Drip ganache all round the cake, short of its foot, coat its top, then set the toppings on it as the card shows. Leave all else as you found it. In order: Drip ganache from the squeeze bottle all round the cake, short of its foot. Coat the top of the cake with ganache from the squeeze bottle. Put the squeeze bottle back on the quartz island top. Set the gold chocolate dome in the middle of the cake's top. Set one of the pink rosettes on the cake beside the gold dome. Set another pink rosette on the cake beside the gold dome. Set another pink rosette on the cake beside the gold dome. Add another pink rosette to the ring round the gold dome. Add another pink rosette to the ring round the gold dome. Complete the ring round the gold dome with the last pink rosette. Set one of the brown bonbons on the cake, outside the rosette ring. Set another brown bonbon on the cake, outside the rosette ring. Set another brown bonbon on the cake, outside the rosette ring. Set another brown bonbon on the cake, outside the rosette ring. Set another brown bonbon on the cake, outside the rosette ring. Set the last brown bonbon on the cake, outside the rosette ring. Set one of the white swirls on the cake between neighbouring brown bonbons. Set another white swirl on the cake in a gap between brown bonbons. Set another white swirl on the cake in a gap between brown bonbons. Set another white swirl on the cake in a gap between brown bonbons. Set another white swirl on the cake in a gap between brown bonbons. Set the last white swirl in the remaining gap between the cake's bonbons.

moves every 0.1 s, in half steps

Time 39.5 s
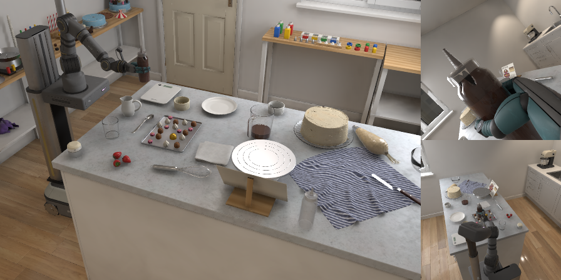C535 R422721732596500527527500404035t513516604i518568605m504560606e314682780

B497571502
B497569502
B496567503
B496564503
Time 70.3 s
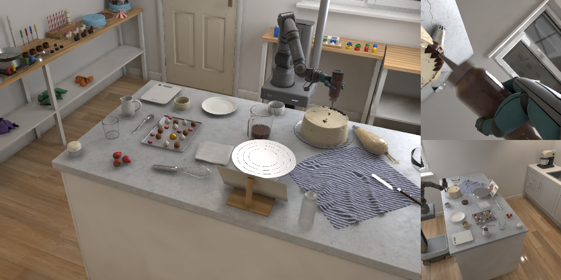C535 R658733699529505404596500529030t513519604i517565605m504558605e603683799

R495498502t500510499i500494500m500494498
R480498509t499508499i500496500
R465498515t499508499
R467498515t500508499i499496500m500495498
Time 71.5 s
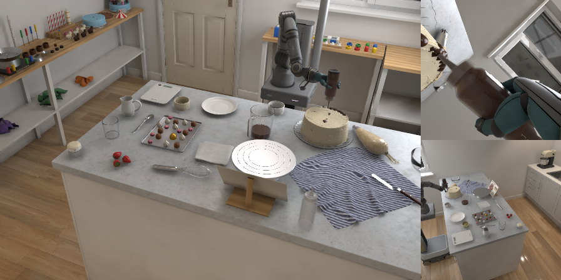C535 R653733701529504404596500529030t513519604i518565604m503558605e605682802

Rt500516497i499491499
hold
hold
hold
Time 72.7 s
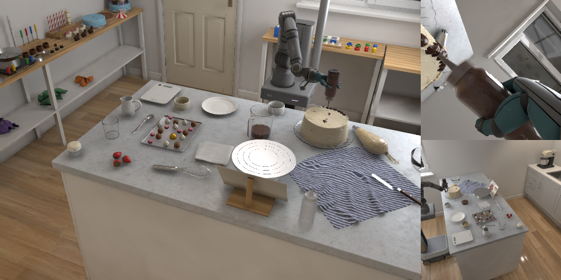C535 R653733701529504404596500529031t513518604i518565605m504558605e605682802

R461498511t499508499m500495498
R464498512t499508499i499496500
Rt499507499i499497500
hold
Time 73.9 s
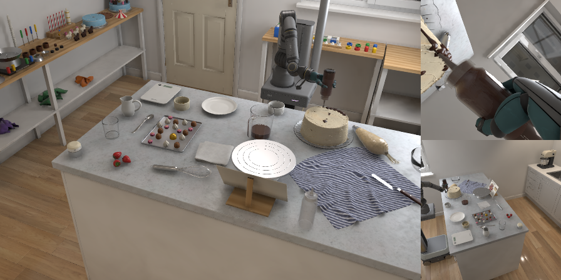C535 R648733703529504404596500529030t513519603i517565604m504558605e606682803

hold
hold
hold
hold
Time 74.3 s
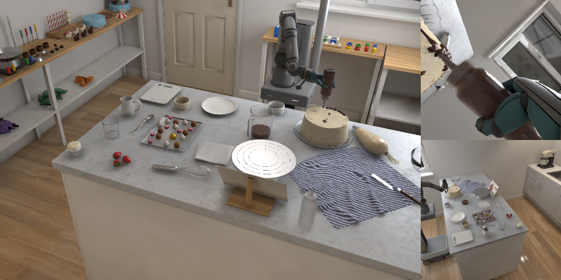C535 R648733703529504404596500529030t513519603i517565604m504558605e606682804

hold
hold
hold
hold
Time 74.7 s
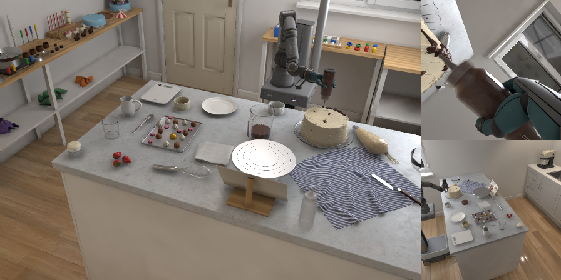C535 R648733703529504404596500529030t513519603i517565604m504558605e606682804

hold
Rt500512498i500493499
R496498500t500510499i500494500m500494498
R479498503t500508499i500496500
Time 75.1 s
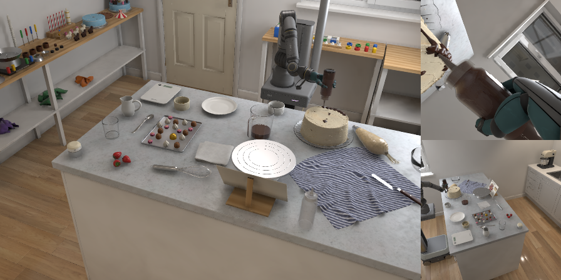C535 R648733703529504404596500529031t513518604i518565604m504558605e606682803

R465498505t500508499i499497500m500495498
R465498505t500508499
Rt500507499i499497500
hold
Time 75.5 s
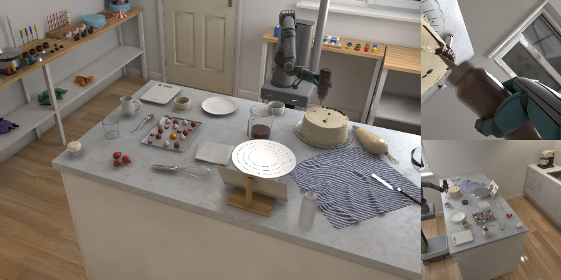C535 R644733704529505404596500529032t513517604i517566605m504558605e606682804

Rm500496498
Rt499506500m500496499
hold
Rt499509499i500495500m500495499
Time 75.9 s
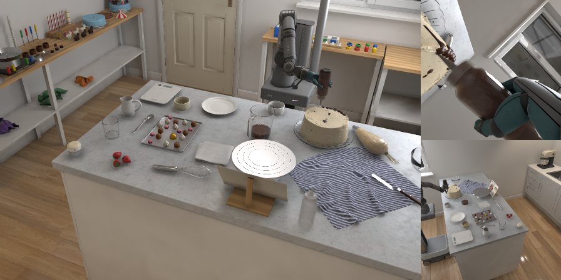C535 R643733704528504404596500529033t513516604i517566605m503558605e606682804

R496498502t500517496i500491499m500493497
Rt500520495i500489499m500492497
R497498503i499488499
Ri499489499m501492497
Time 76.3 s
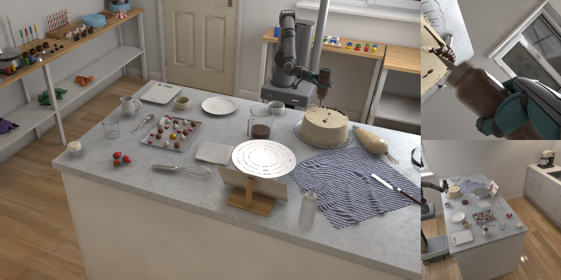C535 R643733704529504404596500529029t513519603i518565605m503558604e606681804

hold
hold
hold
hold
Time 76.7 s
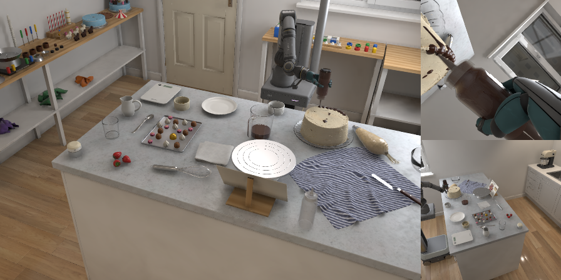C535 R643733704528504404596500529029t513519603i517565604m504558604e606681804

hold
hold
hold
hold
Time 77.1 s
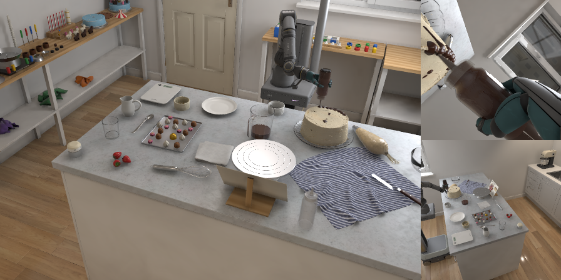C535 R643733704529504404596500529029t513519603i517565604m504558604e606681804

hold
Rt501513498i500492499m500493498
R493498499t500510499i500494500m500494498
R477498497t500508499i499495500
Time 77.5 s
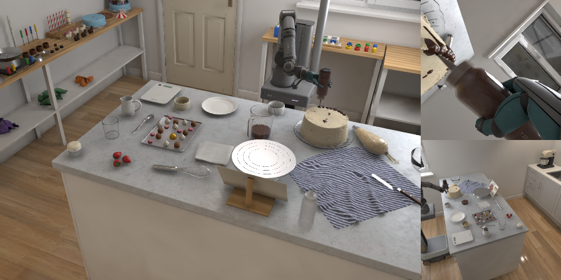C535 R643733704529504404596500529031t513518604i518565605m504558605e606681804

R461498496t500508499i499496500m500495498
R463500495t500508499i499496500
Rt500507500i500497500m500496499
R488498499
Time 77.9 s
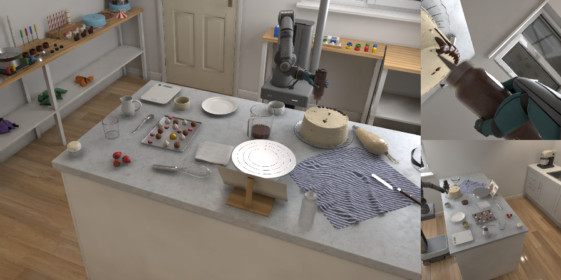C535 R638733703529505404596500529033t513516604i518566605m504558605e604682804

hold
hold
Rt500508499i499497500m500496499
Rt500510498i499495500
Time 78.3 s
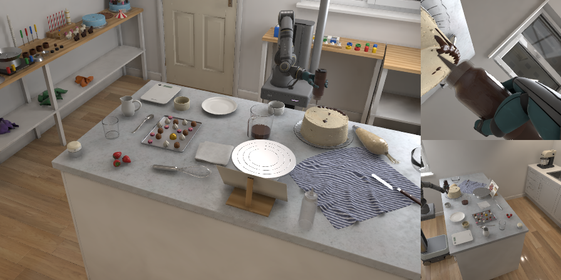C535 R638733703529505404596500529033t513516604i518567605m504558605e604682804

Rt500517496i499491499m500493497
Rt500520495i499488498m500492497
R498498501
Rt500517496i500489499m500492497
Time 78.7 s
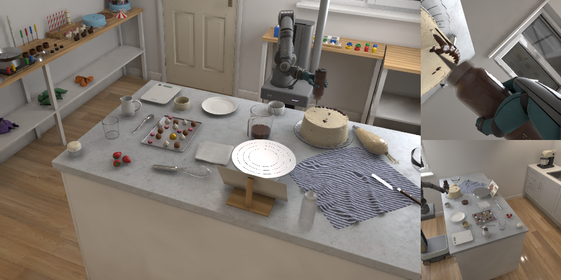C535 R638733703529504404596500529029t513520603i517564604m503557605e604682804

hold
hold
hold
hold
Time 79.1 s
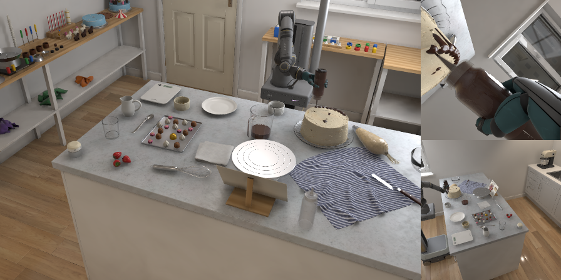C535 R638733703529504404596500529029t513519603i518565604m503557604e604682804

hold
hold
hold
hold
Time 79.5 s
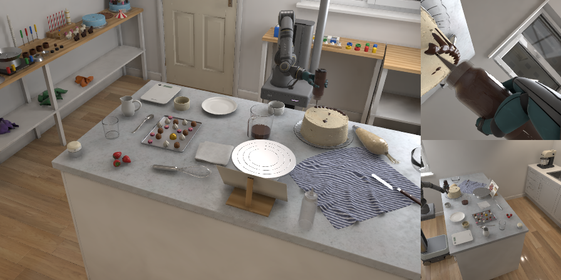C535 R638733703529504404596500529029t513519603i518565604m503557604e604682804

hold
Rt500513498i499492500m501493498
R496498500t500510499i499494500m501494498
R480498494t499508499i499495500
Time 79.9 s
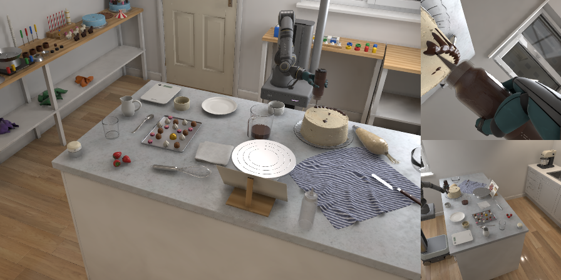C535 R638733703529505404596500529031t513518604i518566605m504557605e604682804

R466498487t499508499i499495500m500495498
R466498487t499508499i500496500
R476500491t500507499m500496499
Ri500496500
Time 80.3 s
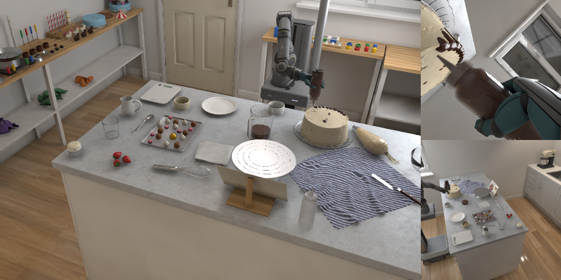C535 R633733701529504404596500529032t513517604i518566605m504558605e602682802

hold
Ri499497500
Rt499507500m500497499
Rt500509499i499495500m500496499
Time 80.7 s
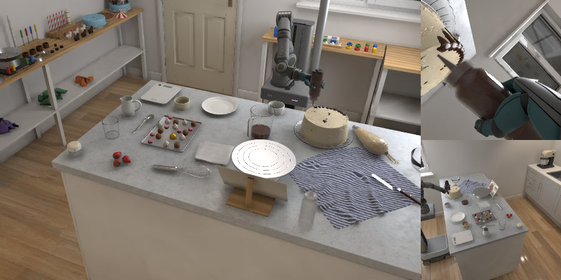C535 R633733701528504404596500529033t513517604i518567605m504558605e601683802

Rt500516497i499490499m500494498
R499498503t501520495i500488498m500492497
hold
hold
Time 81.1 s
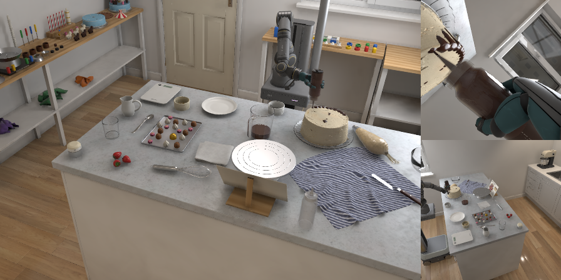C535 R633733702528505404596500529028t513519603i518564604m503557604e601682802

hold
hold
hold
hold
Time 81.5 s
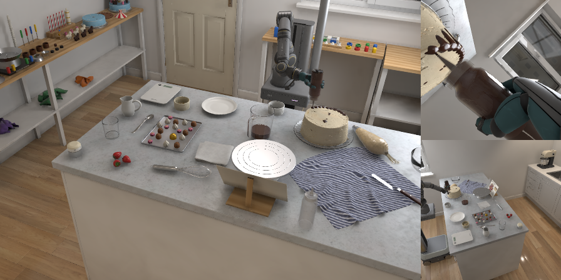C535 R633733702528505404596500529028t513520603i518564604m503557604e602682802

hold
hold
hold
hold
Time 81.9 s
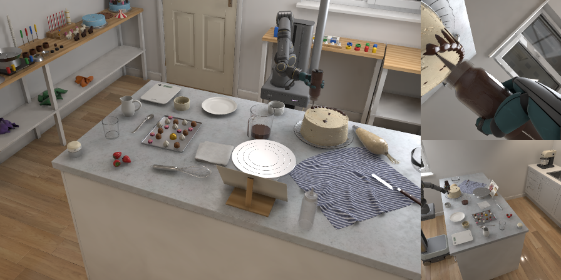C535 R633733702528504404596500529028t513520603i518564604m503557604e602682802

hold
Rt499513498i499493500
R496498500t499510499i499495500m501494498
R482498488t499508499i499496500m501495498
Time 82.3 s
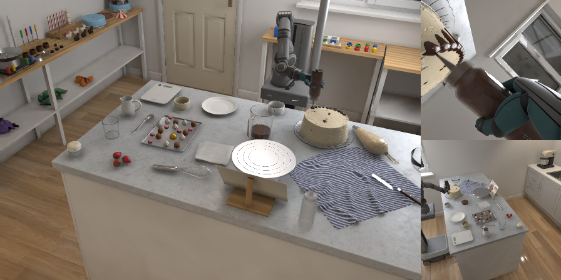C535 R633733702529504404596500529030t513518604i518565604m504557604e602682802

R469498479t499508499i499496500
R469498479t499508499i499497500m500496499
Rt499507499
Rm500497499
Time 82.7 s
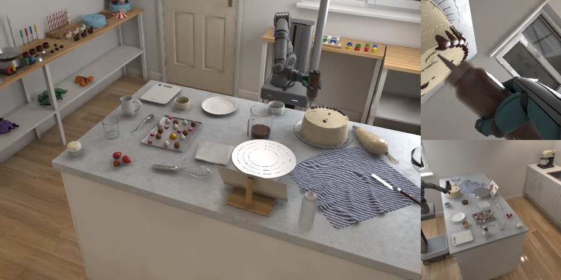C535 R629733699529504404596500529032t513517604i517566605m504558605e598684800

Rt499507499
Ri500497500
Rt500506499
Rt500509499i500495500m500496498
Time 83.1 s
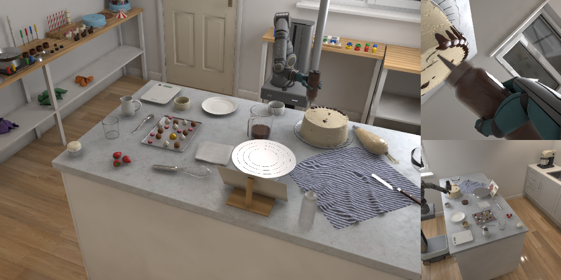C535 R629733699528504404596500529032t513517604i518566605m504558605e598684800

R496498502t500516497i500490499m500493498
Rt501521495i499487498m500492497
hold
Rm500492497
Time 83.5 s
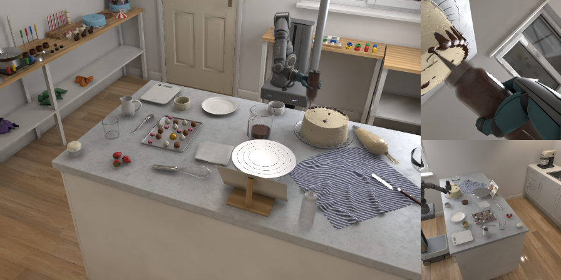C535 R629733699528505404596500529028t513520603i517564604m504557604e598684800

hold
hold
hold
hold
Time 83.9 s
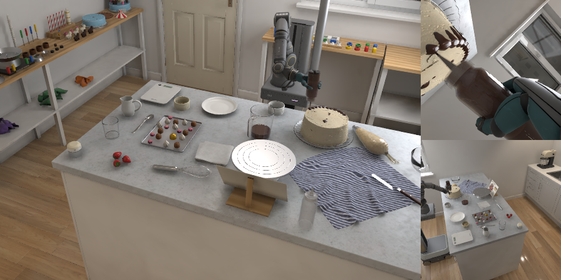C535 R629733699528504404596500529028t513520603i517564604m503557604e598684800

hold
hold
hold
hold
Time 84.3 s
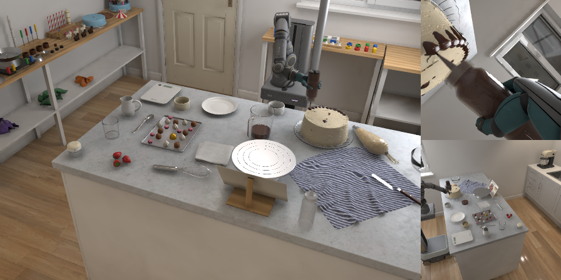C535 R629733699529504404596500529028t513520603i517564604m503557604e598684800

hold
Rt499514498i500492500m501493498
R497498499t499511498i500494500m501494498
R485498487t499509499i500495500m500495498
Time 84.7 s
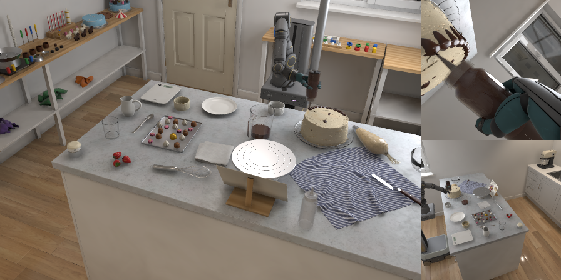C535 R629733699529504404596500529030t513519604i518565604m504557604e598684800

R475498474t499509499i500496500
R473498475t499508499m500496498
R481498482t499507499i500497500m500496499
hold
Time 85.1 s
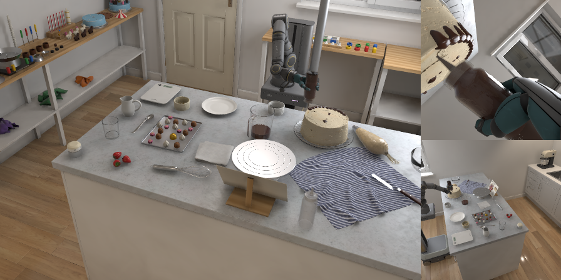C535 R625733695529505404596500529032t512517604i518566605m504557604e595685798

Rt500507499i499497500m500497499
hold
Rt500506499
Rt500509499i500495500m500496499
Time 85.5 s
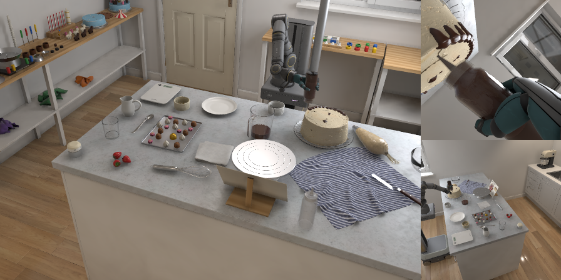C535 R625733695529505404596500529032t513517604i517566605m503558605e595685798

Rt500516497i500490499m500493498
Rt501521495i499487498m500492497
Ri499487498
Rm501492497
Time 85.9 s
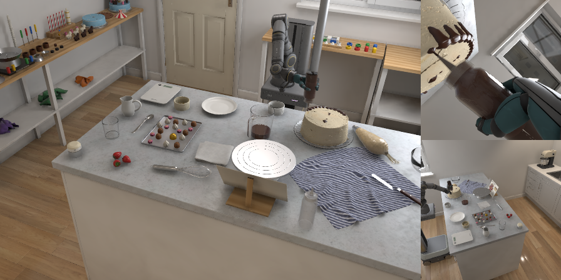C535 R625733695529505404596500529028t513520603i517564604m503557604e595685798

hold
hold
hold
hold
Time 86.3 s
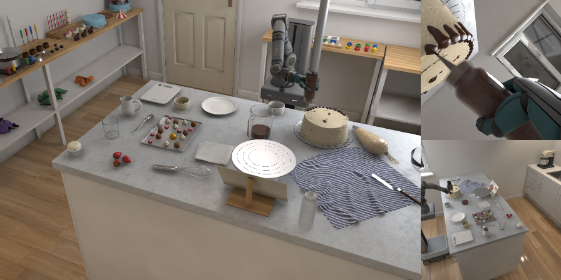C535 R625733695529504404596500529028t513520603i517564604m504557604e595685798

hold
hold
hold
hold
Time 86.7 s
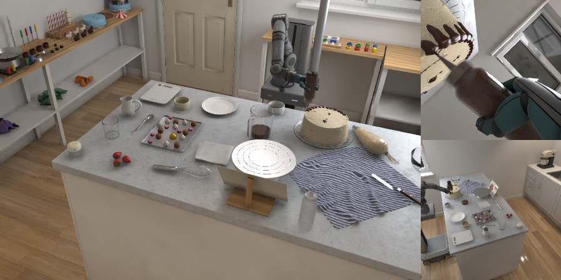C535 R625733695529504404596500529028t513520603i517564604m504557604e595685798

hold
Rt500514497i500492500m500494498
R497498497t500511498i500494500m500495498
R488498483t500509499i500496500m500496499
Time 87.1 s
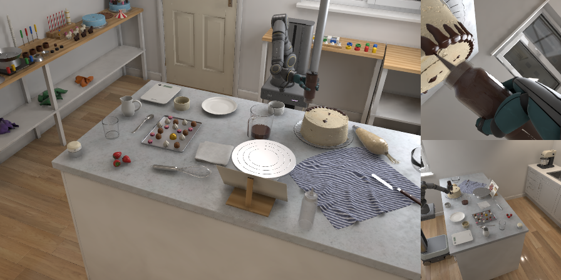C535 R625733695529504404596500529029t513519603i518565604m504557604e595685798

R481500467t500508499
R482500469t500507499i499496500e470518481
Ri499497500e479512487
R494498492t499507499m500497498
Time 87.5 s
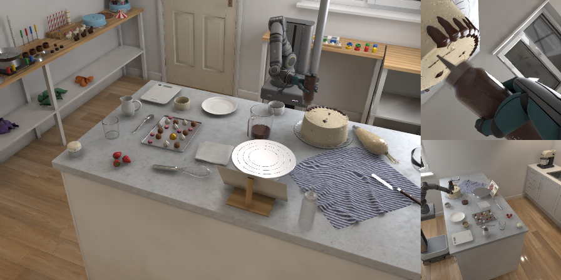C535 R623733691529505404596500529031t513518604i518566605m504557605e591688795

Rt499506500m500497499
hold
Ri500497500
Rt500510499i500496500m500496499
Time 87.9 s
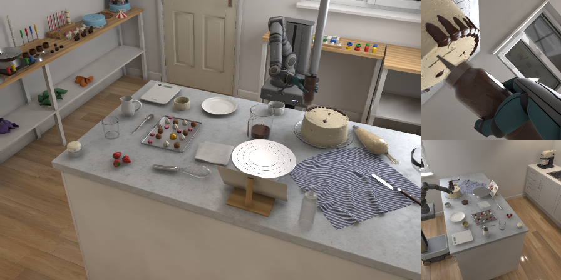C535 R623733690528505404596500529033t513517604i518566605m504557605e590688795

Rt501518496i499491499m500494498
Rt501522494i499487498m500492497
hold
Rm500492497
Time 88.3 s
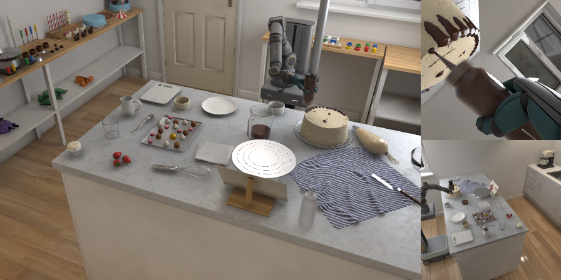C535 R623733690528505404596500529027t513520603i517564604m504557604e591688795

Rt500517496m500492497
hold
hold
hold
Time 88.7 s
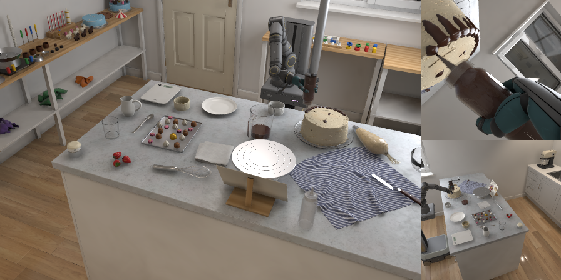C535 R623733690529505404596500529028t513520603i517564604m504557604e591688795

hold
hold
hold
hold
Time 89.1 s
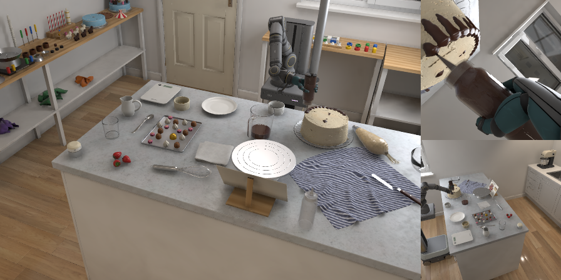C535 R623733690529505404596500529028t513520603i517564604m504557604e591688795

hold
Rt499514497i500492500m500494498
R499496498t499510498i500494500m500495498
R493496484t499508499i500495500m500496499
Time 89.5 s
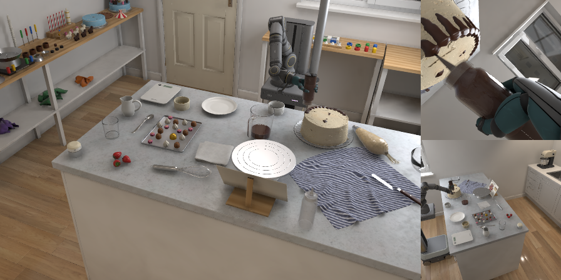C535 R623733690528505404596500529029t513519603i518565604m503557604e591688795

R488498468t499507499i499495500
R487498466t499507499i499496500
Rt500507499i500497500
Rt500507500i500497500m500497499
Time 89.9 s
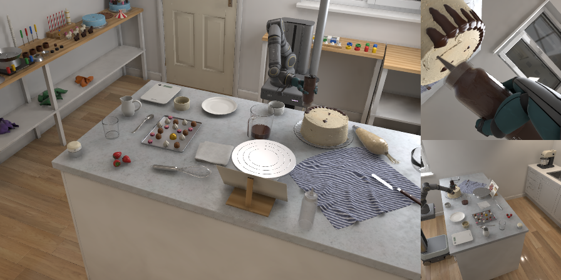C535 R621733686529505404596500529031t512518604i518566604m503557604e588690792

Rt500506500
hold
hold
R496498502t500514498i499493500m501496499
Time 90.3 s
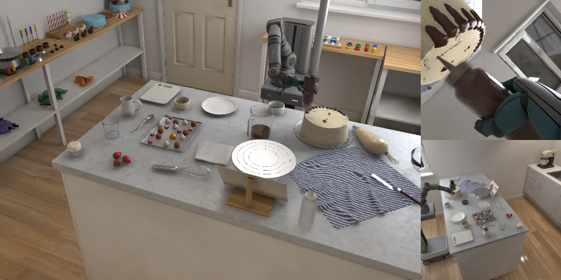C535 R621733686529505404596500529032t513517604i518566605m503557604e588690791

Rt501522495i499488499m501493498
Rt501522494i499487498
Rm500492497
Rt500519495
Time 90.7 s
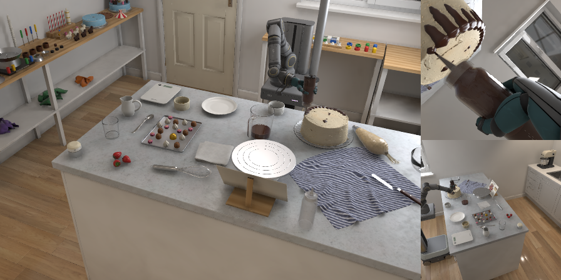C535 R621733686529505404596500529027t513520603i517564604m504556604e588690791

hold
hold
hold
hold
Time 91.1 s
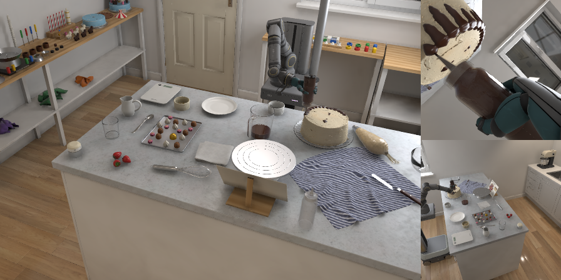C535 R621733686529505404596500529027t513520603i517564604m504556604e588690791

hold
hold
hold
hold
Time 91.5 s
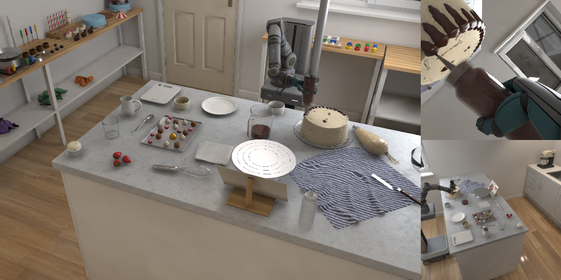C535 R621733686529505404596500529027t513520603i517564604m504556604e588690791

Rt500514497i500492500m500494498
R499498498t500511498i500494500m500495498
R495498483t500509499i500496501m500496499
R492498466t500508499i500496500
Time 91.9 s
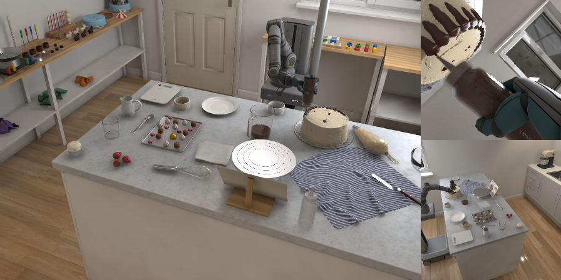C535 R621733685529504404596500529030t512518604i518566605m504557604e588690791

R492498466t500507499m500497499
Ri500496500
Rt500507499m500497499
hold
